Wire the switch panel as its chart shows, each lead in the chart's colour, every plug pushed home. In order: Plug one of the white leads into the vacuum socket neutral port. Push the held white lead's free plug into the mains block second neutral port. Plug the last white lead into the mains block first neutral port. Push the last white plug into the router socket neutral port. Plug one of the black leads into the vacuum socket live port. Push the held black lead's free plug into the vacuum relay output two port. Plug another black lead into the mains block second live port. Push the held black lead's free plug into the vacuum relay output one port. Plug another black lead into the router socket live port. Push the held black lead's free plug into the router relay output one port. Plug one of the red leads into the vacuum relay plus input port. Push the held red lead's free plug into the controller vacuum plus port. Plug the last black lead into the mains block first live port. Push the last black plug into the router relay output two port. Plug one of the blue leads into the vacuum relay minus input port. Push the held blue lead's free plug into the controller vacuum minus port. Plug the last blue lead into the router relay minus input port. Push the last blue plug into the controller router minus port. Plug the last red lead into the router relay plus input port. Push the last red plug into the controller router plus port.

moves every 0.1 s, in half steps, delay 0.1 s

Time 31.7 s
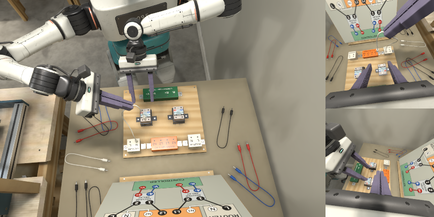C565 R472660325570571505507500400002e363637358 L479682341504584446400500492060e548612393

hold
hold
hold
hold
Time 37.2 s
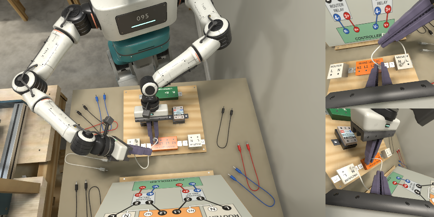C565 R485703296571571505563440451002e382655344 L488718310504584445400500493011e546638383

L500526500
L500526500
L500520500
hold
hold
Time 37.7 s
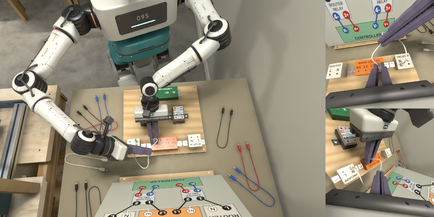C565 R485703296571571505563440451002e382655344 L488719310504583445400500493011e546639383

R500502497500500500513 L500510500503500500510
L500502500501500502508
L500500500500500500500
R497496500
R480486499
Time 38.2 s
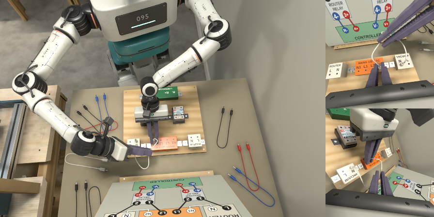C565 R485703296571571505563440451015e382655344 L488719310504583445400500493019e546639383

R458472497503500500500e475480511 L501498502
R432456498505504503500 L501484510e503482503
R414446498508510509509 L499466520
R402442503517520517500 L498454525
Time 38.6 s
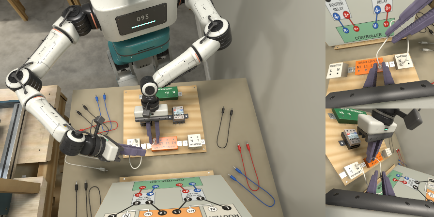C565 R474696295569572505563442448023e374650348 L488717311504584445400500493019e547635384

R397444507525530526500 L498448528503500500500
R400450510530538532500 L498430528
R401462511531546536500 L498412531
R402486509530550538500 L498404534
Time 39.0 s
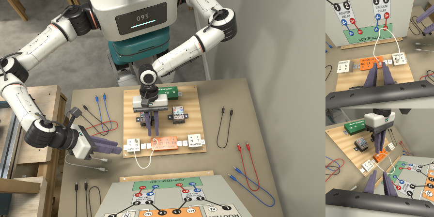C565 R455685296558581504558462428024e369643352 L488706316504584446400500493019e549629386

R403512507526552539500 L499402533
R405546506521554537500 L498408528
R405570503517554535500 L498416525
R408586500515552535500 L497436521
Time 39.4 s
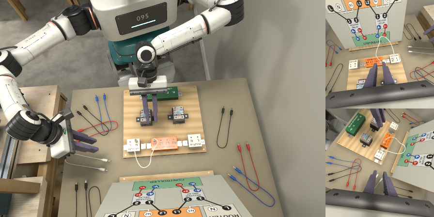C565 R431689298532595502527493404024e364640356 L487683324504584446400500493019e552616393

R415592500510550533500 L499458514
R422592499506548529500 L501478507
R426584500504544526500
R442564500501534523500e495506504
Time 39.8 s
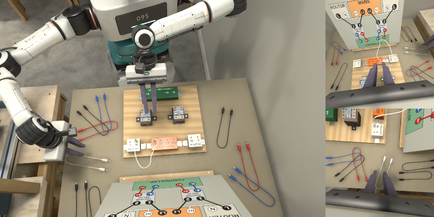C565 R415706298512599501494502400024e362643357 L487674327504584446400500493019e553613394

R462542502500522516500
R482520500499512508500
hold
hold
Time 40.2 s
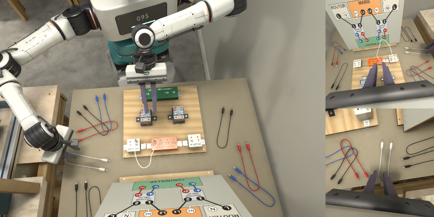C565 R405717298500600501475501403024e361645358 L487674327504584446400500493019e553613394

hold
R502520499499498498493
R502540499
R500548500
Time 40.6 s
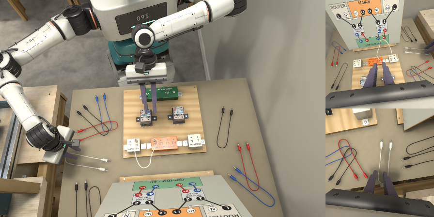C565 R405721298500600500475500403024e361646358 L487674327504584446400500493019e553613394

R502544499
R502540499
R500534500
R500524500
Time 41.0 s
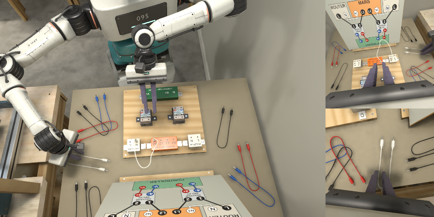C565 R406730298500600500475500403017e362648357 L487674327504584446400500493019e553613394

R500516500
R500510500
R500508500
hold
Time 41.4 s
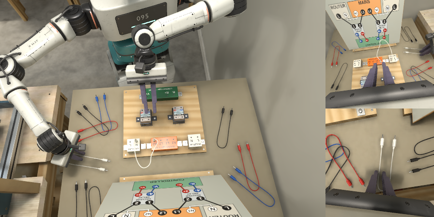C565 R405732298500600500475500403017e362649357 L487674327504584446400500493019e553613394

hold
R500506500500500500483
hold
hold
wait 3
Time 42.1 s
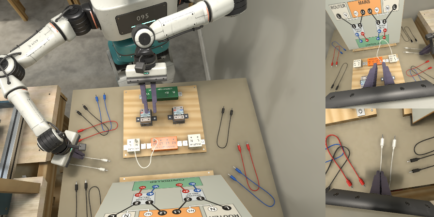C565 R406732298500600500475500403002e362649357 L487674327504584446400500493019e553613394

hold
hold
hold
hold
R500496500 L515502511
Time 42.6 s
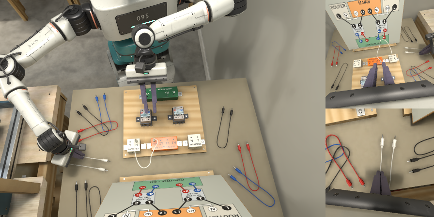C565 R406732298500600500475500403002e362649357 L487674327504584446400500493019e553613394

R502486499 L529502525
R504468499500498500500 L546502537
R507454499 L553504546500500500540
R511440498500498500500 L555506548500500500540
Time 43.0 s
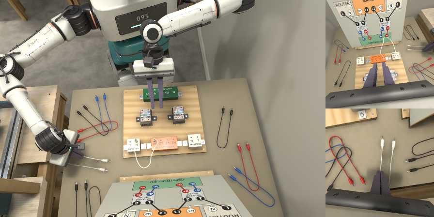C565 R406727297500600500476500403002e362648357 L494675333504584446400500493019e559612398

R516430497500498500500e504474499 L553504546500500500540
R519418494500496500500 L546504537502500499540e541496536
R522406494 L532504528502498499540e527496525
R526392496500496500500 L515502514502498499540
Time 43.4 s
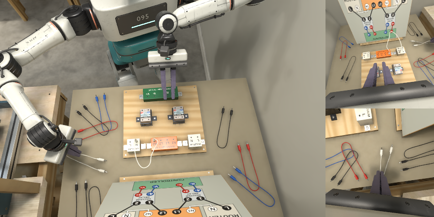C565 R410711296500600499478500402002e363643356 L505676342504584445400500493019e571613406

R531382497499494498500 L505502503502500499540
R534372497497494500500 L502500499500500500530
R538368501496494498500
R541366507493492498500
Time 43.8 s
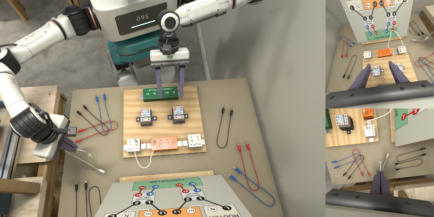C565 R418681296501600497483497402002e370633353 L506676343504584445400500493070e573612408

R543366510492492497500e534444494
R547368515488492495500e532430504
R552372521488492492500e529420518
R560378527488492489500e530422522
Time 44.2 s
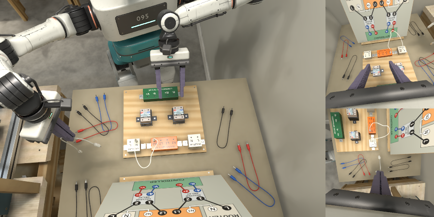C565 R428652299506599489489490401002e376618354 L506676343504584445400500492070e573612408

R569386530488492486500e532430522
R578400535491492484500e534446518
R589412539493490480500e536458511
R600424543497490476500
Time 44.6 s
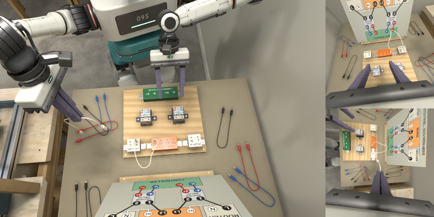C565 R442631306516597484493485401002e382608358 L506676343504584445400500492070e573612408

R607434545501490473500
R617444544502488469500
R626454544505488466500
R625466540508490467500e536494490
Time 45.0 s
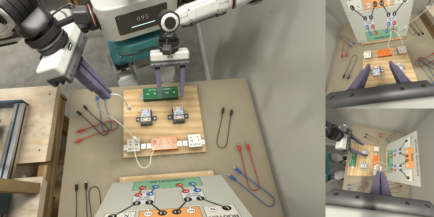C565 R467617316537592486498486401002e391602358 L506676343504584445400500492070e573612408

R618476535509490468500e532500488
R607482532511490470500
R597488527512490471500
R583490523510492475500
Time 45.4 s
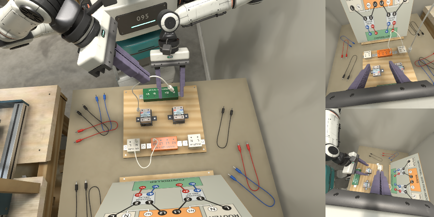C565 R492612324557582496503494400002e399602355 L506676343504584445400500492070e573612408

R571492521509494479500
R556494515507496483500
R545496512504496486500
R528498508502498490500
